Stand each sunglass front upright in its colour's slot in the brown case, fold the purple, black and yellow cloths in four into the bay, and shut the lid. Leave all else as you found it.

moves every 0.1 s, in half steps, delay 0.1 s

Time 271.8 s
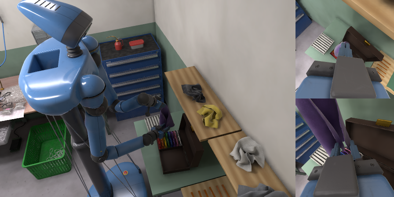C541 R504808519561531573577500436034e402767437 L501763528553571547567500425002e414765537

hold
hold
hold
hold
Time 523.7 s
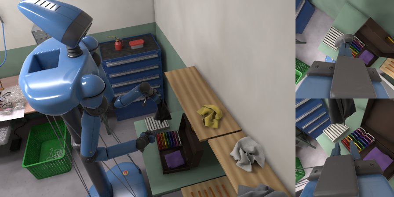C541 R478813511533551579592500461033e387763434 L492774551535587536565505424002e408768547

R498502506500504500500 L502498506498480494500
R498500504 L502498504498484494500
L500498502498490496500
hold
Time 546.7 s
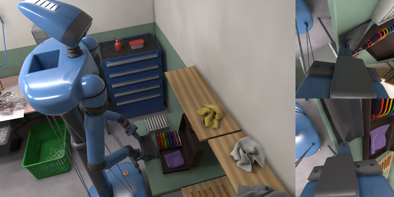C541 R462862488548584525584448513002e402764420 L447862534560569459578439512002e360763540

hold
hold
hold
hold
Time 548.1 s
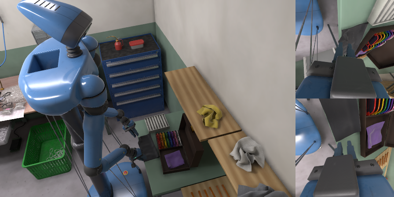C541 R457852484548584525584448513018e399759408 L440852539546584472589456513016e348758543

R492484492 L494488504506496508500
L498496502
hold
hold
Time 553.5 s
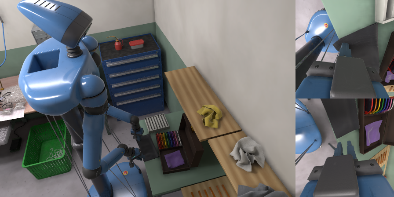C541 R456850482548584525584448513018e399758406 L445865538505600497596494472000e374768555

L500460512492502496500
L498454520490502494514
L498450528490500494507
L501450534490500494515
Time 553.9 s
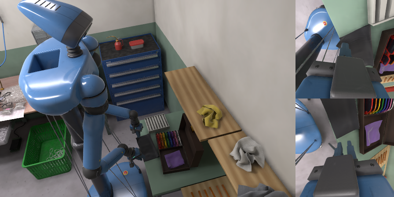C541 R456850482548584525584448513018e399758406 L445857541508599491595490472000e369766554

L501452538490502494500
L501456540490502494516
L501460540490500496500
L501464538492500496507
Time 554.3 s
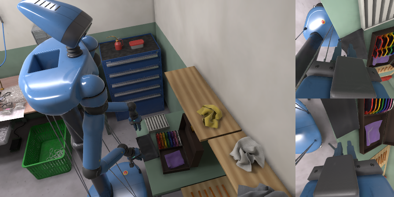C541 R456850482548584525584448513018e399758406 L445846550512598483595483472023e363765547

L499472534492502496500
L498478528494502498500
L500486516498500498500
hold
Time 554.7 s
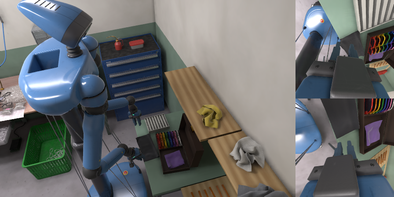C541 R456850482548584525584448513018e399758406 L445840556515596477594479473029e364764540

hold
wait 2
L500502500
hold
hold
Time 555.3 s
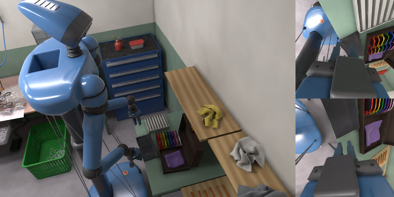C541 R456850482548584525584448513018e399758406 L445840556515596478594479473029e364764540

hold
R502498506500506502500
R502498512502512504500
R504498514502516506500 L502500502
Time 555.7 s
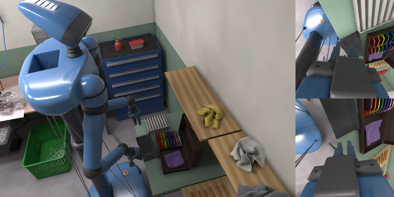C541 R456849484548585523586449509018e401758407 L445840556515596478594479473029e364764540

R504498514500518508505
R506498516502520508500 L500500500
R504498518502520508507
R504496518502522510500
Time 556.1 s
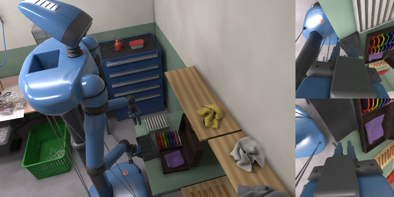C541 R457849487546587517589454496018e403761411 L445840557515596478594479473029e365764540

R506496520502522510512
R506498522502524510500
R506498522502526512506
R506498524502526512500
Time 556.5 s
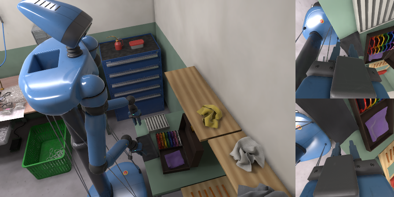C541 R458848491542590512590461480036e405763416 L445840557515596478594479473029e365764540

R506498524502526512506
R506498524504528512500
R504498526504530512506
R504498526502530512500
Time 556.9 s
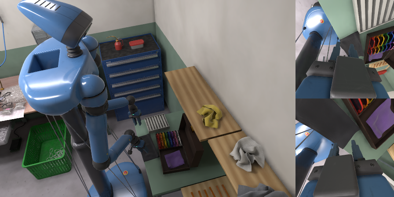C541 R460848497534594505586471458048e408766426 L445840557515596478594479473029e365764540

R506498526502528512506
R506500528504528512500
R504502528504530514506
R504502528502530514500
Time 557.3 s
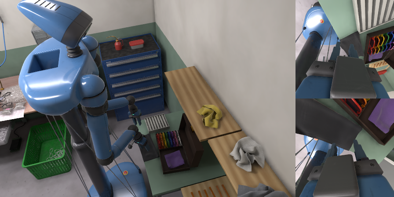C541 R461848503526597501576480438060e412768434 L445840557515596478594479473029e365764540

R506504528502530512506
R504506528504530512500
R504508528504530512506
R502512526502528512500
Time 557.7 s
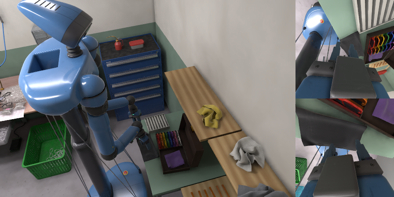C541 R462850510516599498561489422072e416769443 L445840557515596478594479473029e365764540

R502516524502528514500
R502518520504528512500
R500518518504528512500
R500520516502526512500
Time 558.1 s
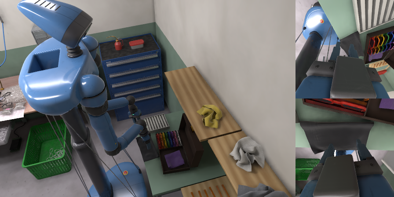C541 R463853514507600498546495411072e419769449 L445840557515596478594479473029e365764540

R500522514502524510500
R500522512502518508500
R500520508502512506500
R500520504502506502500
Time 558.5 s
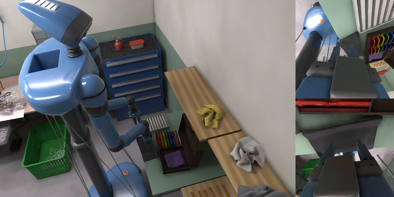C541 R463859517499600499530499405072e423769456 L445840557515596478594479473029e365764540

R500520504
R500518504
R500516502
R500516500
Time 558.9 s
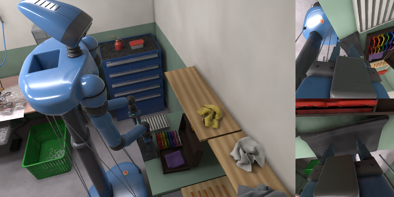C541 R463863518499600499530500404072e425768458 L445840557515596478594479473029e365764540

R500514502
hold
hold
hold
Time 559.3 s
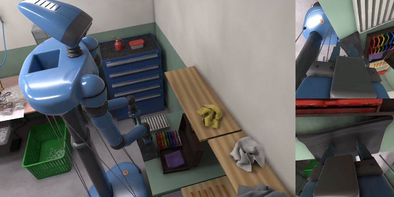C541 R463865518499600499530500405072e425768459 L445840557515596478594479473029e365764540

R500502498
R500504500
R500506500
R500506500
R500506500
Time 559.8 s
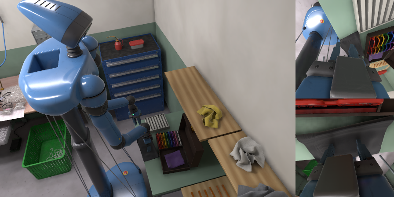C541 R463866518499600500530500405072e426768459 L445840557515596478594479473029e365764540

R500506500
hold
hold
hold
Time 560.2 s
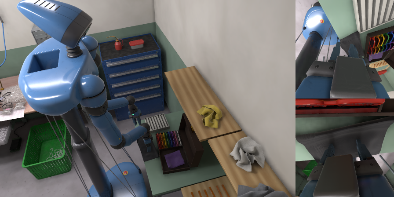C541 R463866518500600500530500405072e426768459 L445840556515596478594479473029e365764540

hold
R498506498498500500492
hold
hold
hold
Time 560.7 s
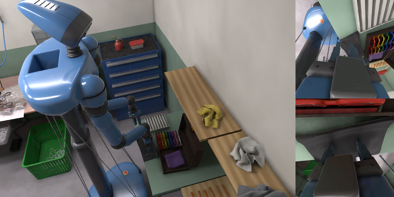C541 R463866518500600500530500405071e426768459 L445840556515596478594479473029e365764540

R500506498500500500504
hold
R498504498498500500494
hold
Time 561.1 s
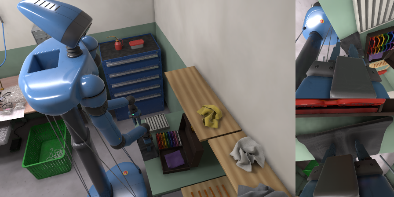C541 R463866518500600500530500405065e426768459 L445840557515596478594479473029e365764540

R500506498
R500506498500500500504
hold
R498506496
